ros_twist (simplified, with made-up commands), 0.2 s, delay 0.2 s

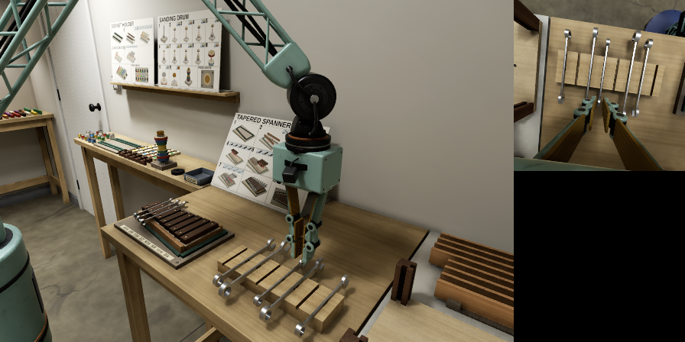R 539 -598 68, 0 0 -100, -1 100 0, 16. Base. Camera 12 -930 481, 70 62 -34, 66 -75 -1

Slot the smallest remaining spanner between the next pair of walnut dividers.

twist: {linear: {x: 0.000, y: 0.001, z: -0.034}, angular: {x: 0.00, y: 0.00, z: 0.00}}
gripper: {position: 0.016}
cmd_vel: {linear: {x: 0.000, y: 0.000}, angular: {z: 0.00}}
